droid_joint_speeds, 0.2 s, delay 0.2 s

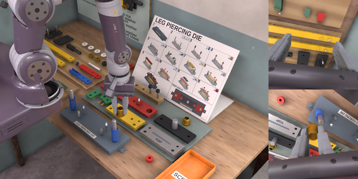R joints 16 8 48 116 -2 8 -55, 298 -259 160, 0 -1 -100, -64 77 0, 23. L joints 43 45 18 80 0 37 -43, 398 503 163, 0 0 -100, 0 100 0, 94. Torso joints 814. Base. Camera -303 -929 934, 56 56 -61, 71 -71 0

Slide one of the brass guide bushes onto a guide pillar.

[0.00, -0.02, 0.02, 0.04, 0.00, -0.04, 0.00, 1.00, 0.00, 0.00, 0.00, 0.00, 0.00, 0.00, -0.01, 0.00, 0.000, 0.000, 0.000, 0.00]
